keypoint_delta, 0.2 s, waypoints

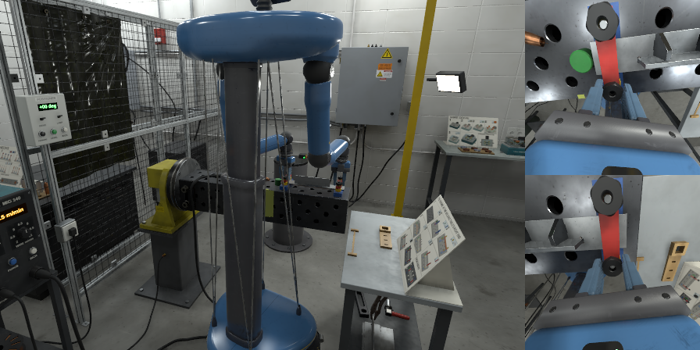R 419 571 1602, 0 100 1, 98 0 -19, 35. L 134 572 1695, 0 100 0, 82 0 -58, 35. Base. Camera 791, 0 31 95, 100 -1 0

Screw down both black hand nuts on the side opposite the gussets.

R501500499535500495466501504 L500499500471501518530501482 B500500500
